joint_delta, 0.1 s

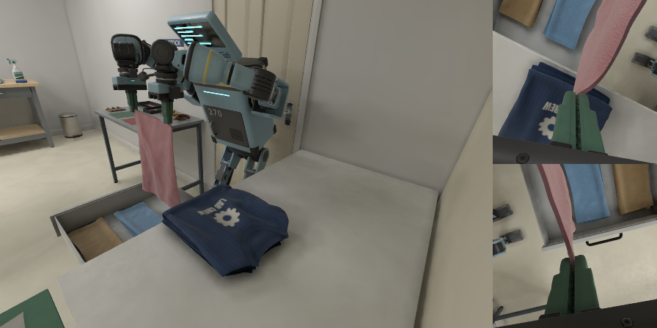R joints 149 22 -114 83 -56 79 -31, 542 -95 1135, 8 10 -99, 99 -10 7, 3. L joints 130 26 -85 78 -80 102 -28, 562 148 1139, 6 -2 -100, -99 -15 -6, 2. Torso joints 435. Base. Camera 1044 809 1353, -75 -51 -43, -58 81 4

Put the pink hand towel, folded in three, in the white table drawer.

R495503500507503499503499 L493505502507506500493498 B500500500
